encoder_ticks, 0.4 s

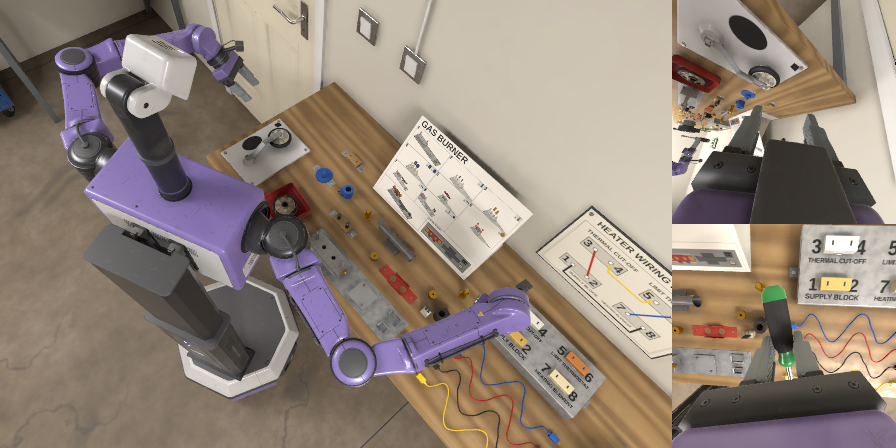R joints 103 133 92 89 52 111 -66, 158 -742 195, 22 -5 -97, -24 -97 -1, 28. L joints 93 51 80 89 107 65 -74, 576 143 177, 10 -64 -76, 99 15 1, 60. Torso joints 819. Base. Camera -275 -451 1250, 44 13 -89, 40 -92 7
3225,3558,3096,3061,2635,3307,1297,28,3108,2632,2954,3062,3268,2787,1204,60,819,0,0,2048

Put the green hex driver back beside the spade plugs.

3227,3660,3124,3034,2564,3348,1321,12,3108,2631,2953,3061,3267,2787,1204,60,819,0,0,2048
